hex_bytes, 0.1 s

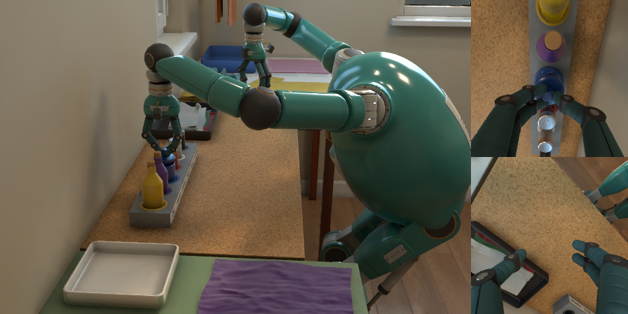R 61 507 1905, 0 100 0, 65 0 -76, 71, tips 0 -45 146, 12 43 147, -12 43 147. L -182 540 1407, 0 100 0, -100 0 8, 5, tips 0 12 145, 12 -12 146, -12 -8 146. Base. Camera 663, 0 37 93, 100 0 0

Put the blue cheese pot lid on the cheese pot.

8008008008008008006F78008008008008008008008008007FC803818800800800FFF800800800800800800800800800800800800
